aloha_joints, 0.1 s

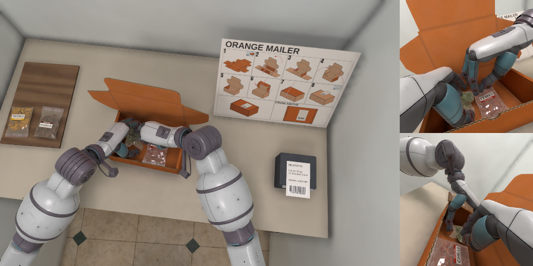R joints 63 20 -33 84 77 -67 -44, 790 22 953, 10 35 -93, 27 89 36, 0, tips 20 52 151, 31 65 154, 5 65 154. L joints 50 23 -27 103 29 -70 37, 783 70 926, 10 -35 -93, -99 5 -13, 60, tips 23 -28 153, 30 -116 155, 6 -100 154. Torso joints 497. Base. Camera 533 -183 1895, 31 4 -95, 12 -99 0
[0.877, 0.405, -0.476, 1.806, 0.505, -1.214, 0.643, 0.50, 0.023, -0.028, 0.153, 0.030, -0.116, 0.155, 0.006, -0.100, 0.154, 1.096, 0.350, -0.568, 1.473, 1.351, -1.169, -0.766, 0.00, 0.020, 0.052, 0.151, 0.031, 0.065, 0.154, 0.005, 0.065, 0.154, 0.497, 0.000, 0.000, 0.000]

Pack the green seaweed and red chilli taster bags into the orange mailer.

[0.877, 0.405, -0.475, 1.807, 0.505, -1.214, 0.643, 0.50, 0.022, -0.027, 0.153, 0.030, -0.116, 0.155, 0.006, -0.099, 0.154, 1.088, 0.327, -0.563, 1.453, 1.359, -1.144, -0.788, 0.00, 0.022, 0.070, 0.144, 0.030, 0.053, 0.150, 0.006, 0.059, 0.151, 0.497, 0.000, 0.000, 0.000]
